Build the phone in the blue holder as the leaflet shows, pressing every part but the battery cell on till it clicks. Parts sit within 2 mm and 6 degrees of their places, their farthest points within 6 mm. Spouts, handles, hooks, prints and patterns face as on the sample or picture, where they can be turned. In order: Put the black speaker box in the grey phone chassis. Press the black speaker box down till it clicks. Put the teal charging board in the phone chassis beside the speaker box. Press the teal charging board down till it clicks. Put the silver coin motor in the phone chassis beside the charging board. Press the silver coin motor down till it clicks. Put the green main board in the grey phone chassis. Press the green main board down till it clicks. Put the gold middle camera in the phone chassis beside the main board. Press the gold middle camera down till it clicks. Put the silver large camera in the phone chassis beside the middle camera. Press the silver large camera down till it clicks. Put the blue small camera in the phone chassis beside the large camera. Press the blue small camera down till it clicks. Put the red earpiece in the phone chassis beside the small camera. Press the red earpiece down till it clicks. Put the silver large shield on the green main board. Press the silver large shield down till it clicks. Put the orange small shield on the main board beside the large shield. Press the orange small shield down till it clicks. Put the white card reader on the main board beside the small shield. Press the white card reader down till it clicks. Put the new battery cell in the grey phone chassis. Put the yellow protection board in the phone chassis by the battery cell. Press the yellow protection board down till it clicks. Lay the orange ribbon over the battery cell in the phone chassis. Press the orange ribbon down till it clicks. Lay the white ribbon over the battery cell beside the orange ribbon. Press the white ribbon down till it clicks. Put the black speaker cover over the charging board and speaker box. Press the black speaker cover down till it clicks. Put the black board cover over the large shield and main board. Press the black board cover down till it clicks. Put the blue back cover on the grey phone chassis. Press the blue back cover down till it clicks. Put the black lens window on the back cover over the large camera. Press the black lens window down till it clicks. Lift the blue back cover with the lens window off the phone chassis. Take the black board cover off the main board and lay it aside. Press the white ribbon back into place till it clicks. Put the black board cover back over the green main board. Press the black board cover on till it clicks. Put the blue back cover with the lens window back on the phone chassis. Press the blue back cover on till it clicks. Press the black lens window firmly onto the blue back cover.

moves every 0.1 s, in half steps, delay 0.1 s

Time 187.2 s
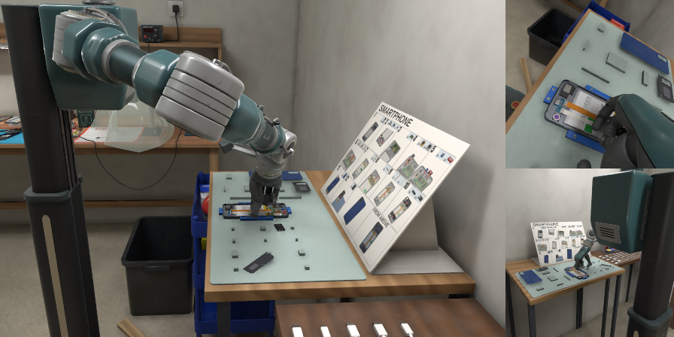C520 R503608471486598484500517599023t517520607i517572608m506543574r490540566l479539559e482523388

R502494411512452492500t500498499i500497499m500500501r499500500l501500500
R507500383516438491500t501501500
R507500373520432493500t501500500m500500501r500500501l500500501
R509498374521432496500t501510497i502492497m500500498r500500499l500500499e459496470
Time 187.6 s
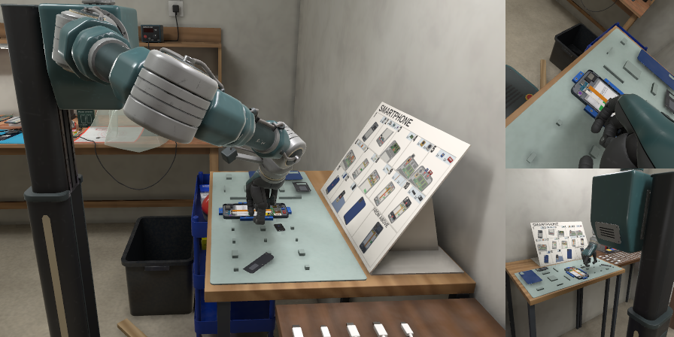C520 R504606455496599488472510595019t517522606i517569607m506543574r490540566l479539559e473523379

R509502376521432498500t500501500i500500501m499500500r501500500l500500501e477496483
R509512394518442499500t500504499i500496499m500500499r500500499l500500499
R506526424512458500500t500497502i499504502m500500501r500500501l500500501
R502528458506474501500t500498501
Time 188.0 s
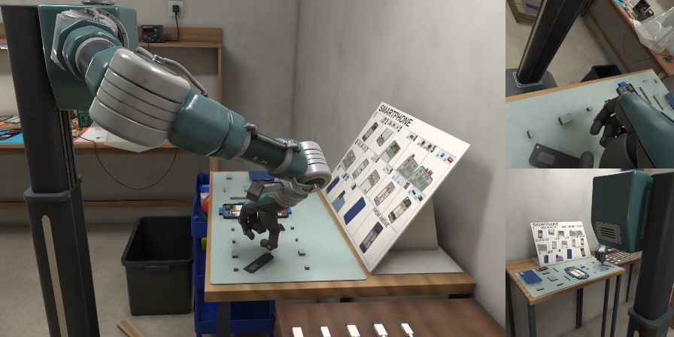C520 R506607430500600502433498574013t517527606i518566607m506543574r490540566l479539559e466522375

R499516484
hold
hold
R500508502498500498500
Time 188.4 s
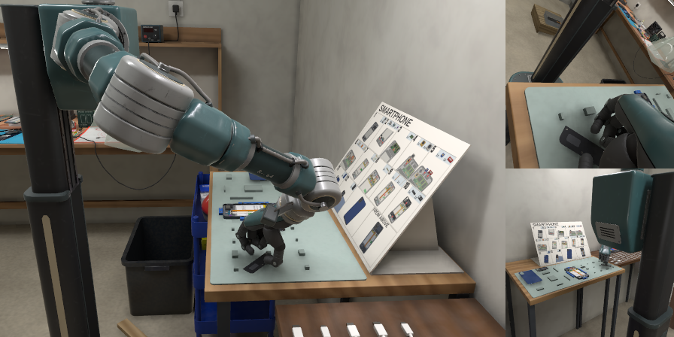C520 R506611425499600505425496566016t517525607i517568608m506543574r490540566l478539560e467524376

R500514500
R500514500
R500508502
R497504504
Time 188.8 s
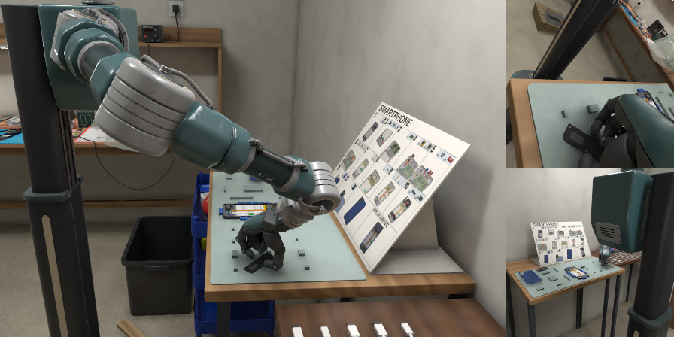C520 R507613425500600505425497566016t517525607i517569608m506543574r490540566l478539560e467525376

hold
hold
hold
Rt500505500i500495500
hold
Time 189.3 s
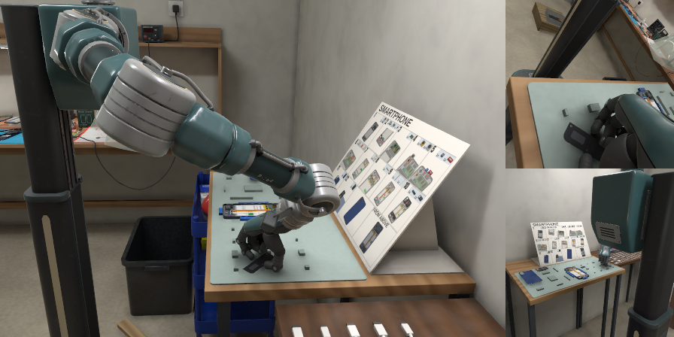C520 R507614425500600505425497566016t517525607i517569608m506543574r490540566l478539560e467525376

hold
Rt500502500i500498500
Rt500499499i500498499m500500499r500500499l501500499
Rt500499500i500499500m500501500l501500500
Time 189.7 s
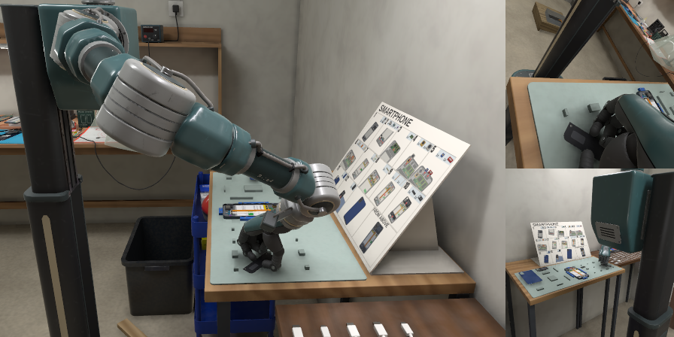C520 R507614425500600505425497566009t517530607i518564608m506543574r490540566l478539560e467525376

Rt500499499i500498499
Rt501503499i501496499m500500498r500501498l500500498
Rm500500497r500500497
Rm500500497r500500497l501500497
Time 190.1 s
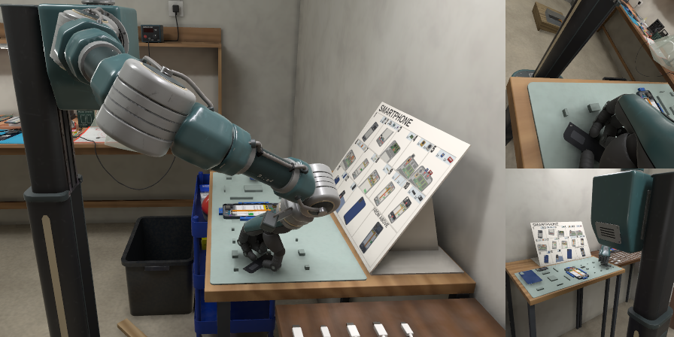C520 R507614425500600505425497566010t517529606i518563607m506544573r490540565l479539559e467525376

Rt500504498i501495498m500500497r500500497l501500497
Rm500500497r500500497
Rt499502499i500496499m500500497r500500497l500500498
Rt499501499m500500497r500501498l500501499
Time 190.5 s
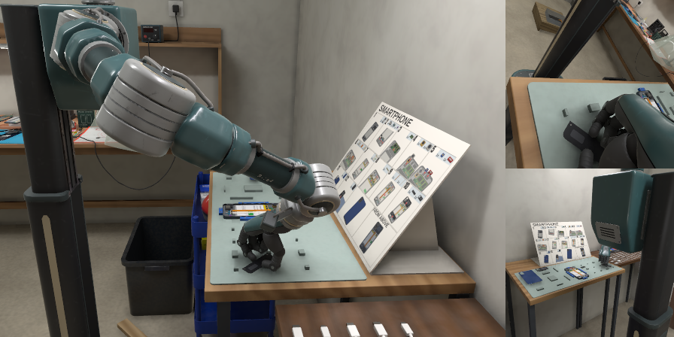C520 R507614425500600505425497566009t518530606i518563608m506544569r490540561l479539556e467525376

R498492502i500497499m500500499r500501499
R497486504500502500500m500500501r500501501l500501501
R496480511498512500500t499500500m500500503r500500502
R491480525498526500500l500500502
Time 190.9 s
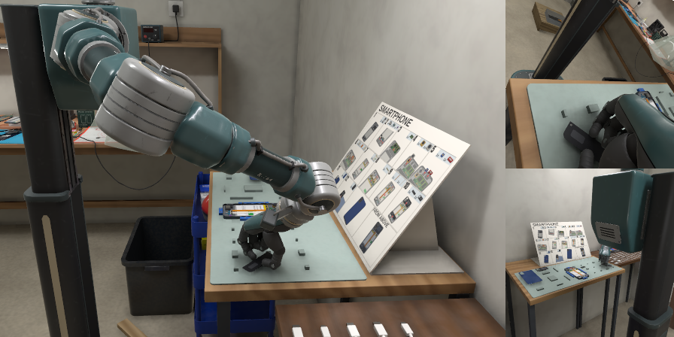C520 R507612425500600505425497566009t518530606i518563609m506544567r490541560l479540555e467525376

R486486544498550500500m500500502r500500502
R479494561498570502500m500500502l500499501e464488477
R474498573498582502500i500498499l500499501e462484477
R474498575498586502500r499500501
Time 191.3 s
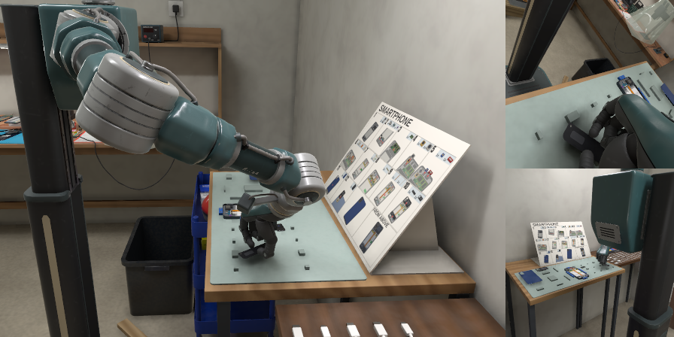C520 R504610432501600503449498586009t517529607i518562608m506544570r491541562l479540556e462523372

R475500569500580502500m500500501
R476502563500572502500
R482500556500564500500r500500501
R483498550500556500500l501500501
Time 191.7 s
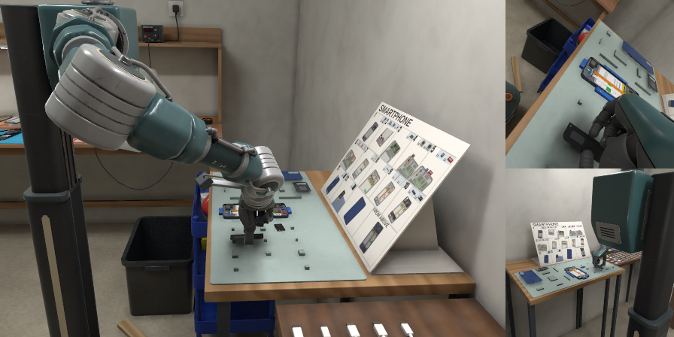C520 R500610446500600500502500600009t517529607i518562608m506544571r490541563l478539557e456521369

R482498543502548500500
R482500541502544502500e494520501
R484500544502546502500e487540502
R483500546500550502500e485554503
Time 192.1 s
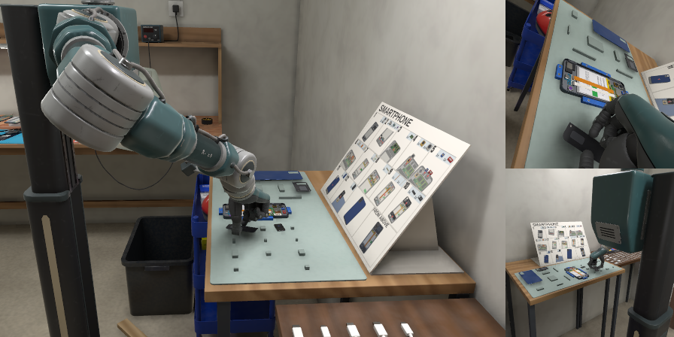C520 R497610455500600501536499593009t517529607i518562608m506544572r490541564l479539558e456522369

R483500546500554500500e488558508
R483500548500558500500e497562516
R481500560502570500500
R477500571502580500500
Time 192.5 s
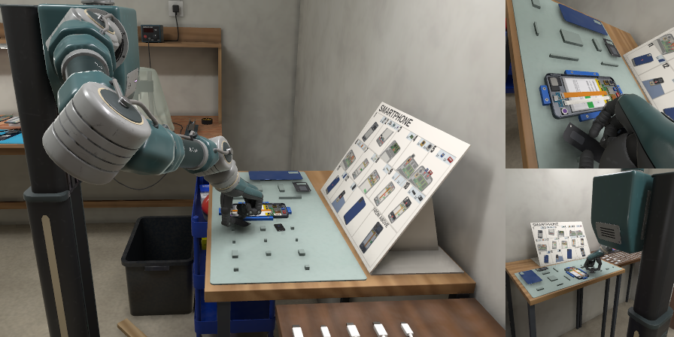C520 R494610464499600501567500574009t517529607i518562608m506544572r490541564l479539558e454534371

R476500575502586500500
R477502569502580500500
R480506553502562500500e517596584
R486506534500540500500
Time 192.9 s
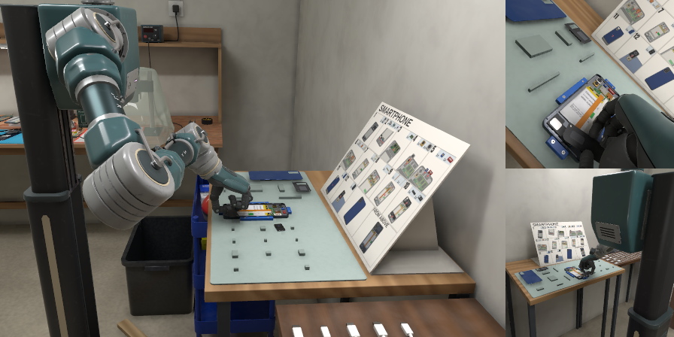C520 R489611478500600504596499527009t517529607i518562608m506544572r490541564l479539558e458558386

R493504517498520500500
hold
hold
hold
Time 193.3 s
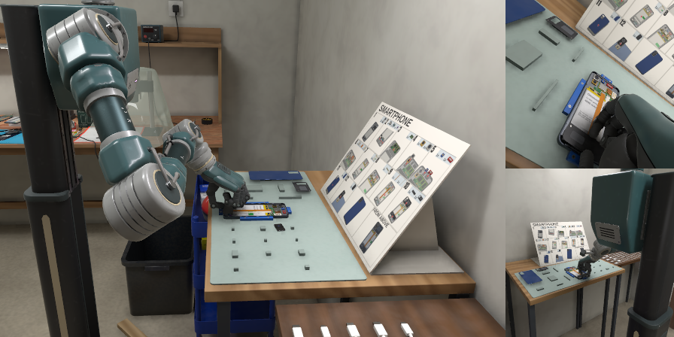C520 R488611482501600504600499508009t517529607i518562608m506544572r490541564l479539558e460566395

R498500502500498500500
R500504502502494500500
R500506502502490500500
R500506502502492500500
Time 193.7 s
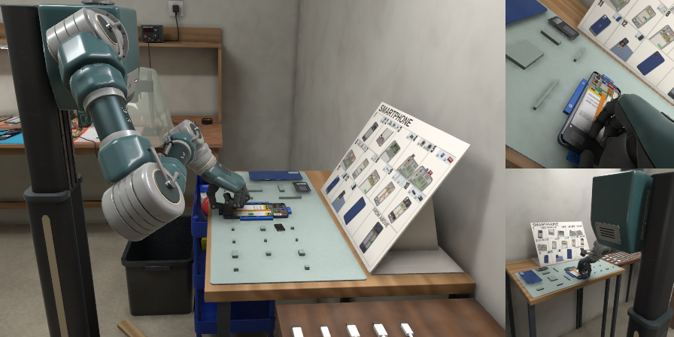C520 R488612482500600505599499511009t517529607i518562608m506544572r490541564l479539558e460566394

R498504502
hold
hold
Ri500499499
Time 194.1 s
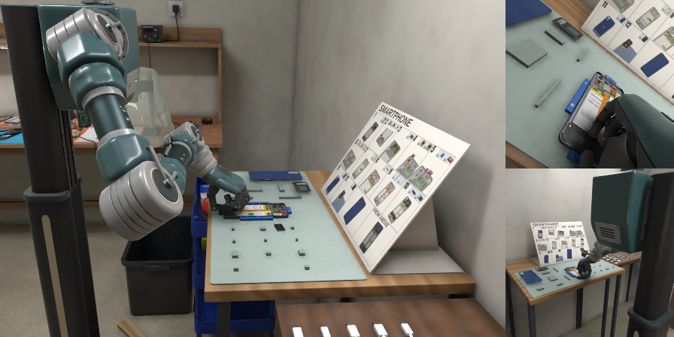C520 R488613482500600505599499514009t517529607i518562608m506544572r490541564l479539558e459565393

Ri500499500
Rt500499500i500501500
Rt500498500
Rt500497500i500502500
Rt500497500i500503500
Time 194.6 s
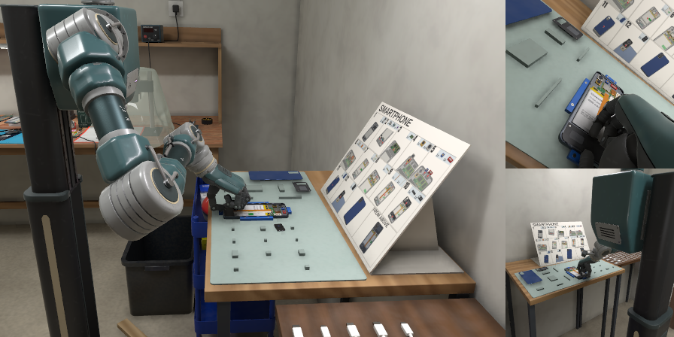C520 R488613482500600505599499514011t517528606i518563608m506544572r490541564l479539558e459565393

Rt499496501i499503500
hold
hold
Rt500499500i500502500
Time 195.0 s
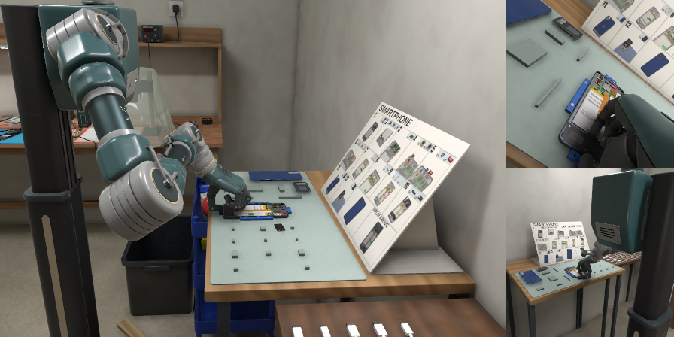C520 R488613482500600505599499514016t516524607i517567608m506544572r490541564l479539558e459565393

Rt501501499m500500501r500500501l500500501
Rt501502499
Rm500500502
Rt500501500i500500499m500500501
R499492504t499494501i499505499m500500501r500500501
R499476504t496487502i498511500
R494470501502500502500t497485507i498514507
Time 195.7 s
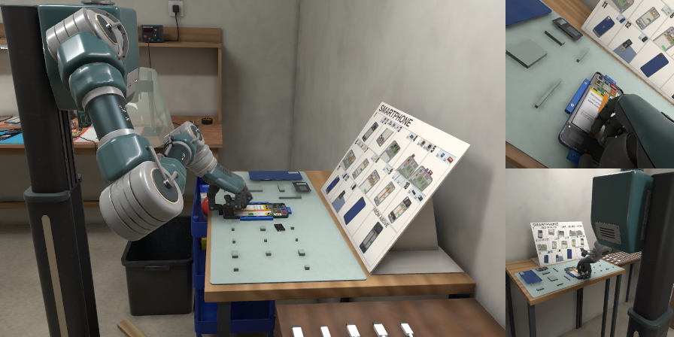C520 R488612482500600505599499514020t517523607i517571608m506544574r490541565l479539559e459565393

R484476499503500507500t499490506
R474488497504500513500
R464496497505500517500t500499502
R464500497507500518500t500500501
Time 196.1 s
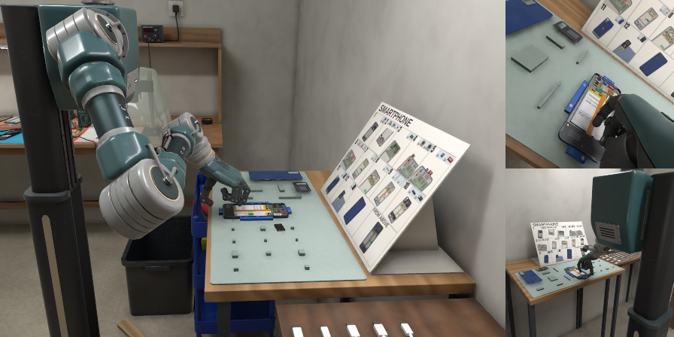C520 R485608482494600508599505514039t515510613i515583615m506544574r490541566l479539559e460564392

R470500499505500515500
R482500501
R490500500501500504500e503490496
R496500501
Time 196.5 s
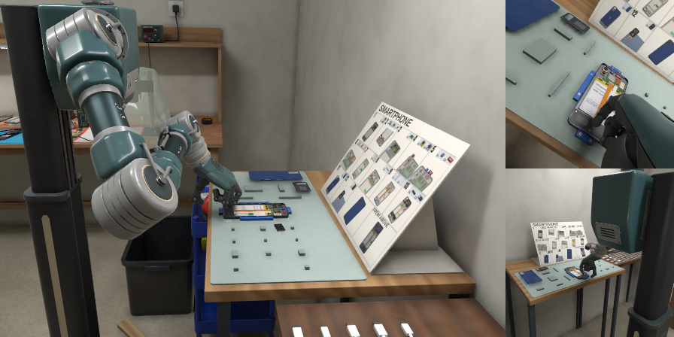C520 R479608481485598511598513514038t515510614i515583615m506544574r490541566l479539559e458563390

hold
hold
R500504502500502500500
R499508504500504500500
R499508504
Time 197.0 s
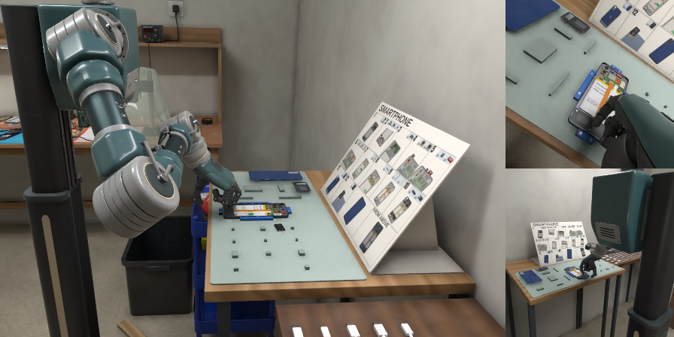C520 R479608481485598511598514513038t515510614i515583615m506544574r490541566l479539559e458562389

R497506504
R498504502498504500500
R497504504498508500500
R497508504
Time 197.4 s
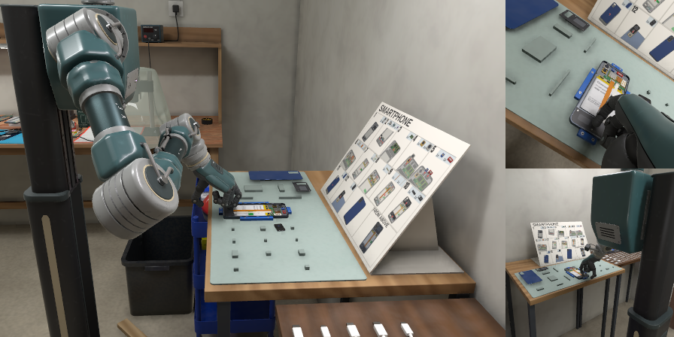C520 R479609482485598512598514511038t515510614i515583614m506544574r490541566l479539559e458563390

R497514504500502502500i500501501
R498522502499500506500
R496528501499500508500
R494526501i499504504
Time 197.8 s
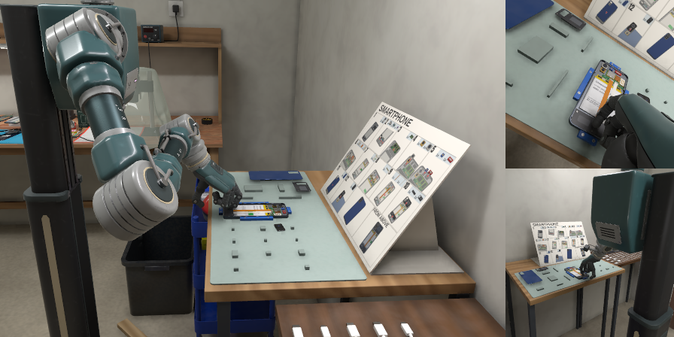C520 R480610482486598512599513508037t515510614i515580613m506544574r490541566l479539559e458564391

R492524501i499506505
Ri499508506
Ri499509506
Ri499511506
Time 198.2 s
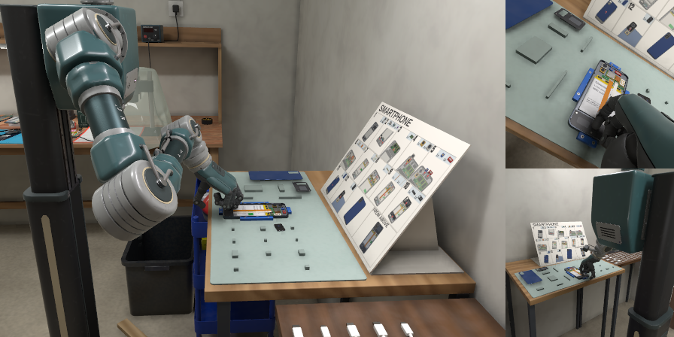C520 R480610482486598513599513508036t515510614i516578612m506544574r490541566l479539559e458564391

R490512500t501506493i500501497
R490488500i500499495
R499476506
R517474517t500505499i500494498r500500499
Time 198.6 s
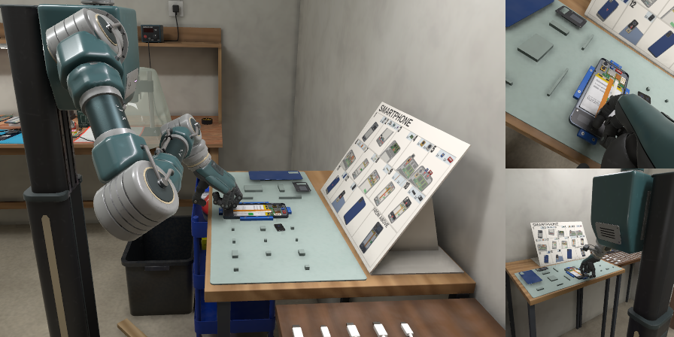C520 R479609482484598512598515508031t516516608i516578609m506544574r490541566l479539559e458564391

R544488537498500498500t501513497i502488496m500500497r500500497l500500498e538504535
R571496556497500493500t500500499i500501499m500500501r500499500l500500501e553510556
R591498570496500491500i499505500m500500501e560512572
R600500575496500491500r500500502e559512578
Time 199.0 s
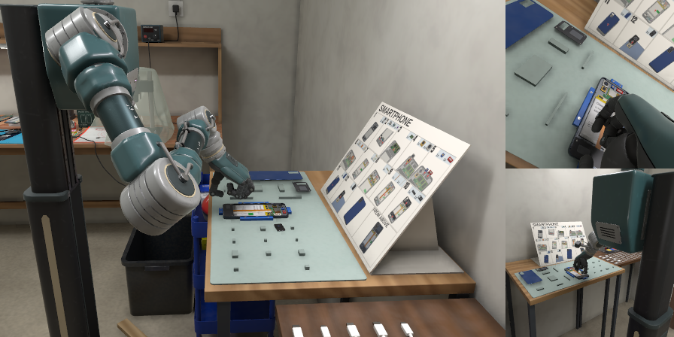C520 R490607490486598510599514508022t516522606i517572606m506543573r490540565l478539559e465565398

R602498578496500491500e557506580
R602498578498500489500e555500579
R602498576498500489500
R600500575496500489500
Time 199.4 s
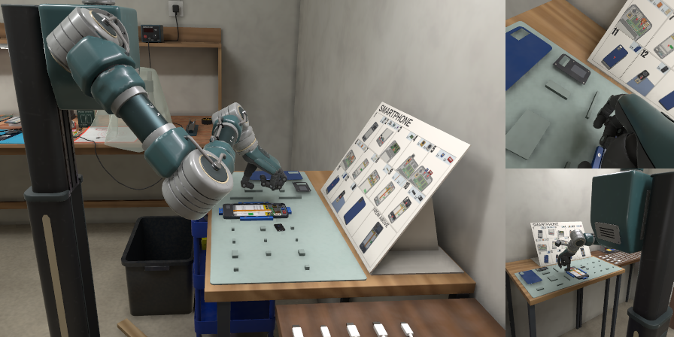C520 R512607505491599508599508508029t516517607i516577607m506544574r490540566l478539560e477567415

R600500575496500489500
R598502575496500489500e538482582
R584510564498500489500e528482570
R559522545
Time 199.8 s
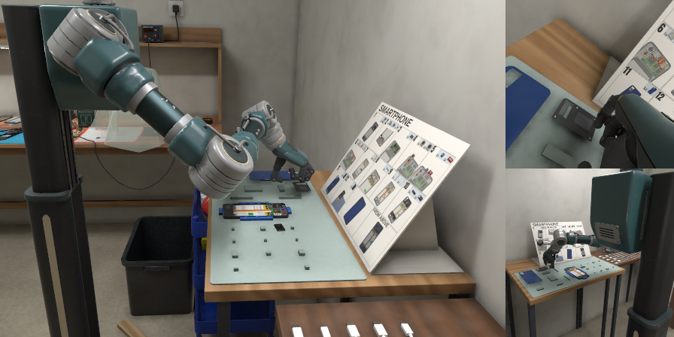C520 R532607520497600505600502508029t516517607i516577607m506544574r490540566l478539560e486564433

R532526524499500494500
R512514510
hold
hold
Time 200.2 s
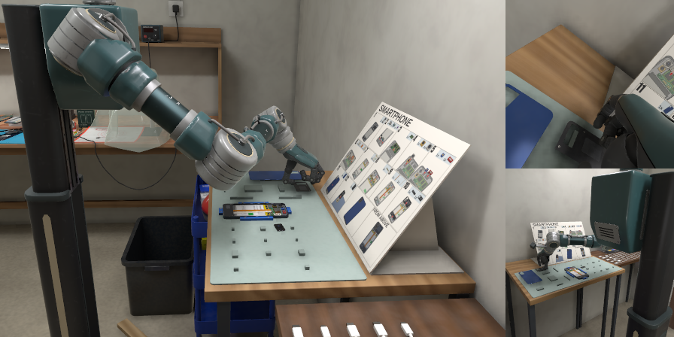C520 R539611525501600504600499508029t516517607i516577607m506544574r490540566l478539560e488563441

hold
R498506500
R498512500502498500500
R498514500
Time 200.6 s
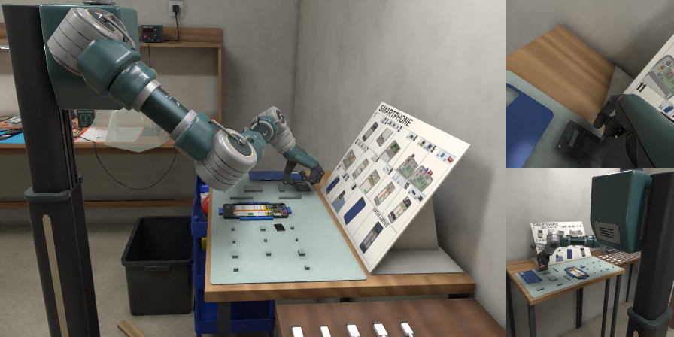C520 R539611524501600504600499508029t516517607i516577607m506544574r490540566l478539560e488564441

R498510502
hold
hold
hold
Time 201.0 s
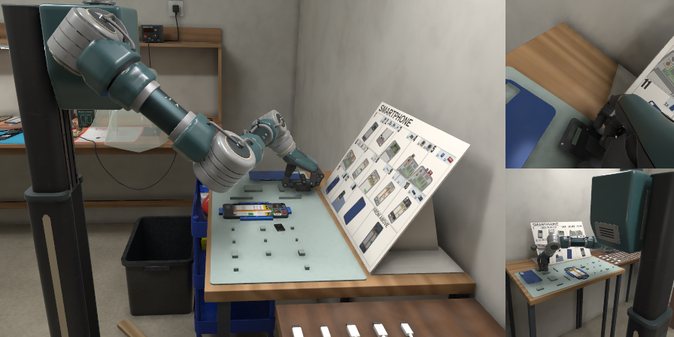C520 R539613524500600505600499509029t516517607i516577607m506544574r490540566l478539560e487564440

Rt500502500i500497500
Rt500501500i500499500
Rt501504499i501497499m500500498r500500498l501500498
Rt501503500i500497500m500500501r500499500l501500500
Rt500502500i500498500m500500499r500500499l500500499
Ri500499501m500500501r500500501l500500501
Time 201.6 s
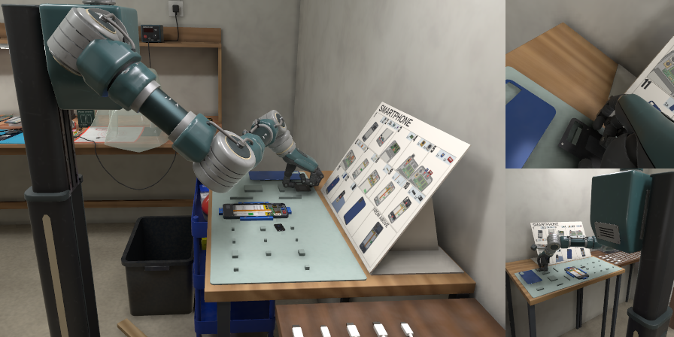C520 R539613524500600505600499509024t516520606i517574607m506544573r490540565l479539559e487564440

Ri500499500
Rt500502499i500496499m500500498r500501498l500500498
Rm500500497r500500497l501500497
Rt501504499i501495499m500500497
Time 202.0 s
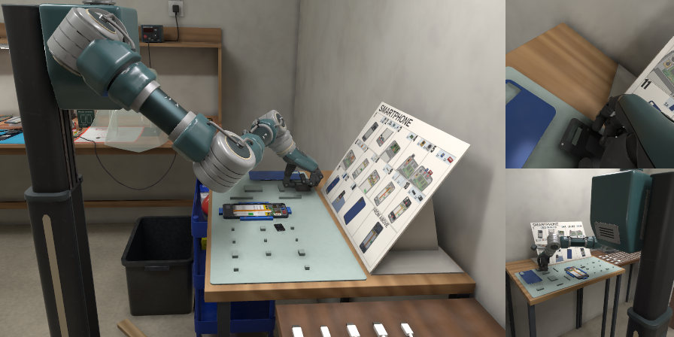C520 R539613524500600505600499509023t516520606i517573607m506544573r490541565l479539559e487564440

Rm500500497r500500497l501501497
Rm500500497r500500497
Rm500500497l500500498
Rt499503499i500497499m500500497r500501497l500500498
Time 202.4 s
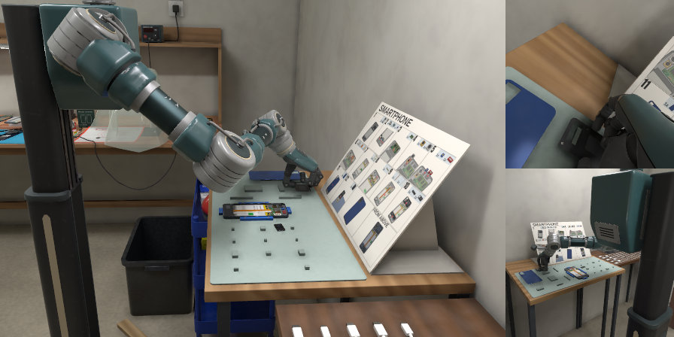C520 R539613524500600505600499509023t517521606i517573608m506544569r490540561l479540555e487564440

R498496502t499502499r500501499
R498490502m500500499l500501500
R495484493t500501500i500498500m500500501r500500501l500500501
R488484477m500500502r500500502
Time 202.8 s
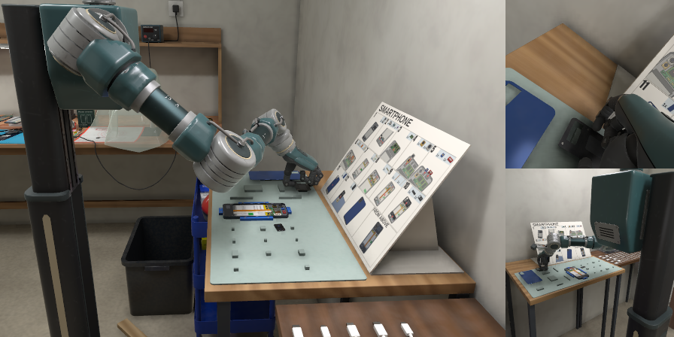C520 R539612524500600505600499509023t516521606i517573608m506544567r490541559l479540554e487564440

R474490453l500500501
R459496425m500500502e482502421
R451500403l501500501e474498400
R446498395m500500502r500500501l501499501
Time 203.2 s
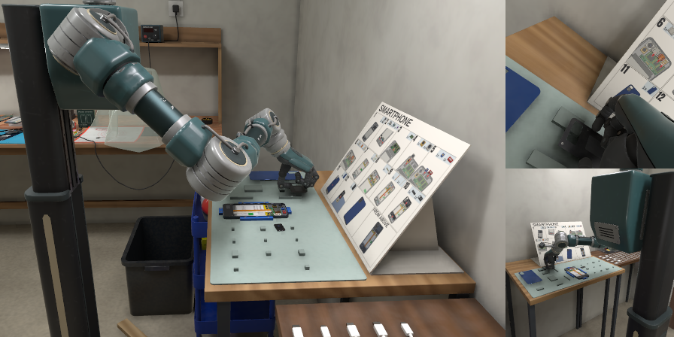C520 R533610513501600505600499509023t516521607i516573608m506544569r490541561l478540555e485565431

R446500395
R447502399r500500502l500500501
R455506414m500500501l500500501
R466508439e469482437
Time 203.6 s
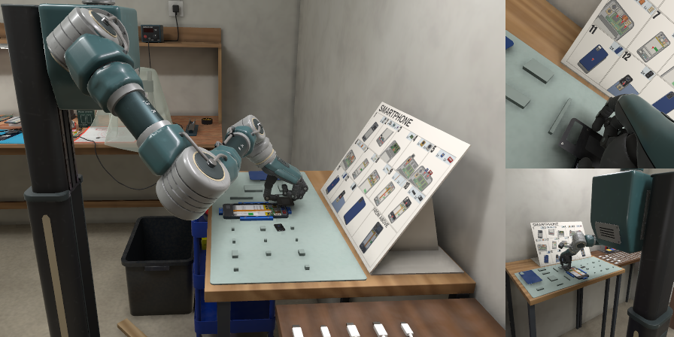C520 R523610491501600505600499509023t516521607i516573608m506544570r491541563l479540556e476563409

R480506466m500500501l500500501
R492504488
hold
hold
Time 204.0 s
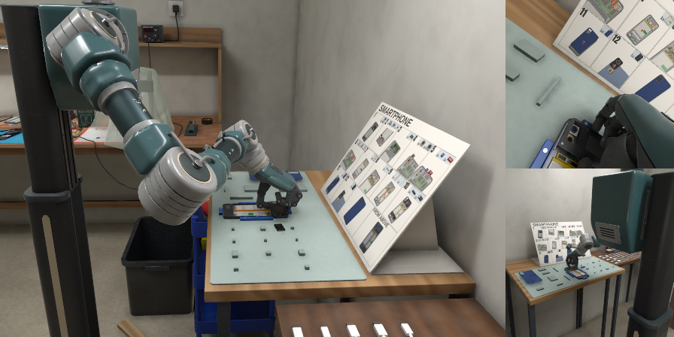C520 R519611485501600505600499509023t516521607i516573608m506544571r490541563l479540557e472561400

hold
R498502502500498500500
R498504502500496502500m500500501
R498506502
hold
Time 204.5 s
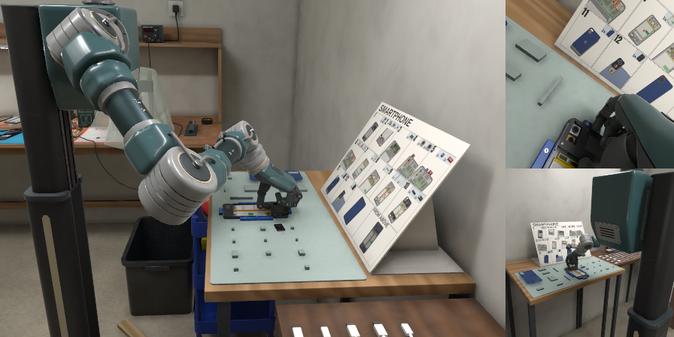C520 R519612485500600505599500510023t516521607i516573608m506544572r490541563l479540558e472561400

R498502502
hold
hold
hold
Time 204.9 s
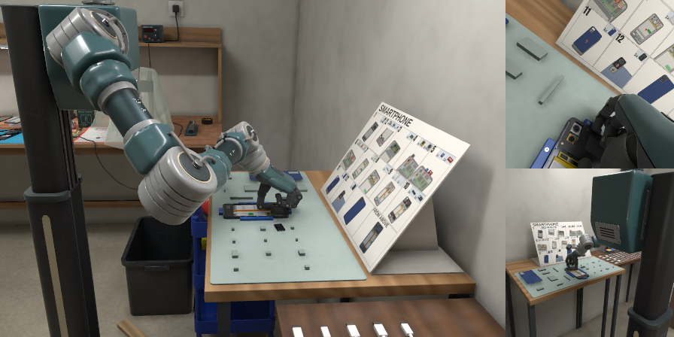C520 R519612485500600505599500511023t516520607i517573608m506544572r490541563l479540558e472561400

Rt500500499i500499500
Rt500501500i500500501
Rt500499500i500501500
Rt500498500i500502500
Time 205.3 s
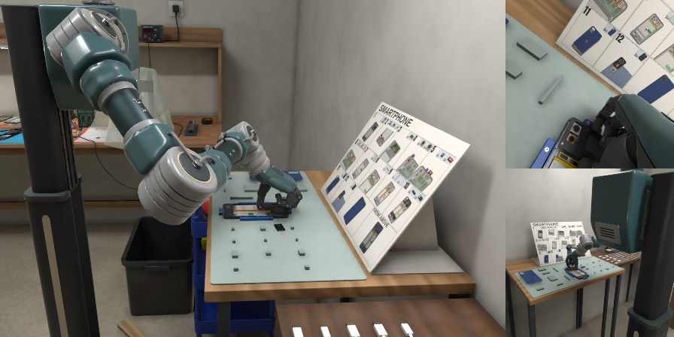C520 R519612485500600505599500511023t516520606i517573608m506544572r490541563l479540558e472561400

Rt499497500i500503500
Rt499497500i499504500
Ri499505500
hold
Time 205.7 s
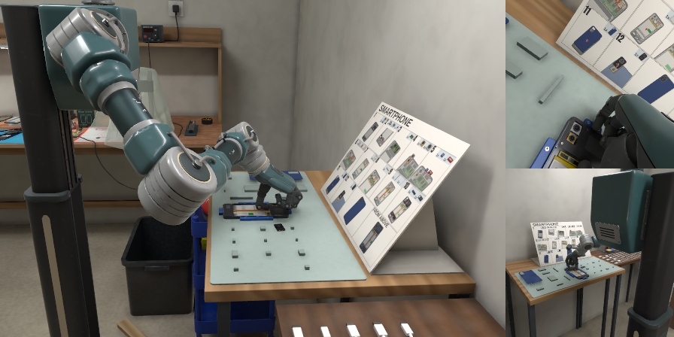C520 R519613485499600505599500511027t516517607i517574607m506544572r490541563l479540558e472561400

Ri500501500m500500501r500500501l500500501
hold
Rt501499500
hold
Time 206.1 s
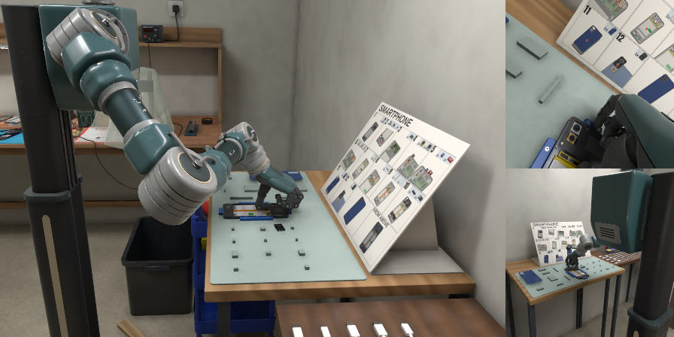C520 R519613485499600505599500511030t516516607i516578607m506544573r490541564l478540558e472561400

hold
R498482502t499493507i499506507r500499501
R496470501t499494507i499506508m500500501l500500501
R490470500502500502500
R480484500504500509500
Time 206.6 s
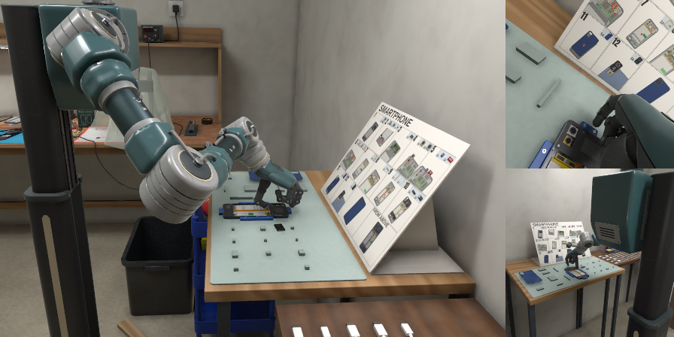C520 R519609485499600505599500511038t515511613i515583614m506544574r491540565l478540559e472560399

R470492499505500515500r500500501
R464498497507500518500
R468500498507500518500
R476500500506502513500
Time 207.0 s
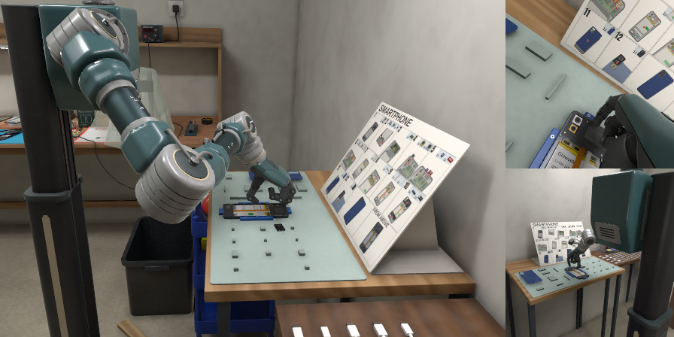C520 R513608485489599510599510511039t515510614i515584615m506544574r491540566l478540559e471559397

R487498502
hold
R498498502
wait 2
R498504502
